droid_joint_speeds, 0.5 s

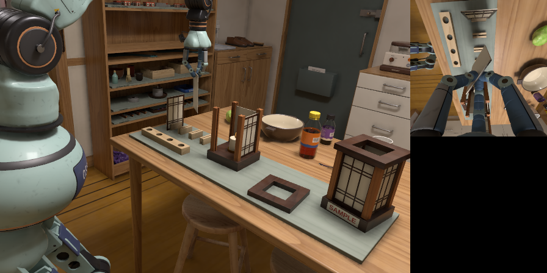R joints -41 38 77 -7 60 47, 445 381 264, 2 -2 -100, 100 -5 2, 0, tips 0 -10 147, 6 4 146, -6 4 146. Torso joints 285. Base. Camera 156 -765 510, 26 89 -38, 96 -26 6

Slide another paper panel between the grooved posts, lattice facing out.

[0.12, -0.13, 0.05, 0.00, 0.07, -1.43, 1.00, 0.000, 0.000, 0.000, 0.000, 0.000, 0.000, 0.000, 0.000, 0.000, 0.000, 0.000, 0.000, 0.000]
